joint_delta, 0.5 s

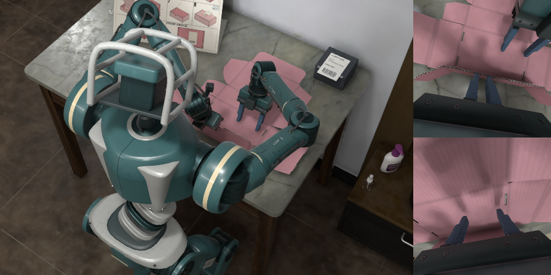R joints 76 15 -94 68 -82 91 -126, 455 -60 33, -37 0 -93, -1 -100 0, 64. L joints 105 10 -121 126 62 -70 123, 350 25 83, 40 1 -92, -1 -100 -1, 16. Torso joints 349. Base. Camera -570 -594 1569, 48 33 -82, 55 -83 -1

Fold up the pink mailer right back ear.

R493665564526519429361482 L509565541408701551274535 T501 B500500500
